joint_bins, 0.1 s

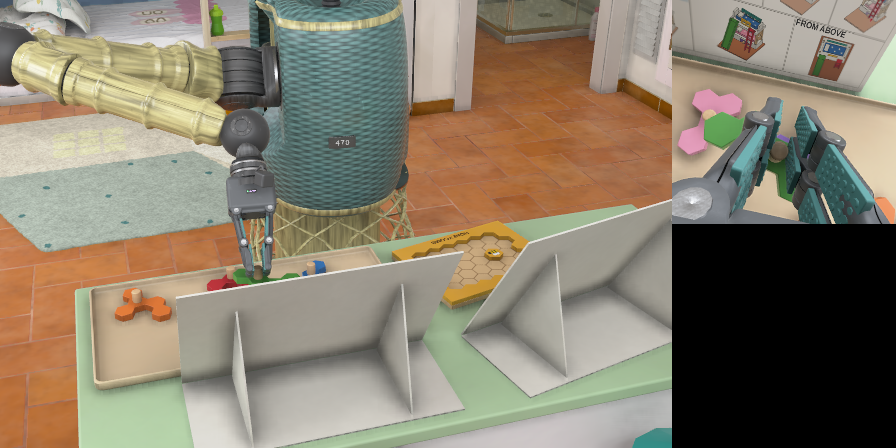R joints 125 56 58 131 59 64 81, 708 -213 113, 68 2 -73, 4 -100 1, 15. Torso joints 413. Camera 1956 -236 853, -87 11 -47, 13 99 -2

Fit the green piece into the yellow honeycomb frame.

127 126 129 129 131 120 120 33 128
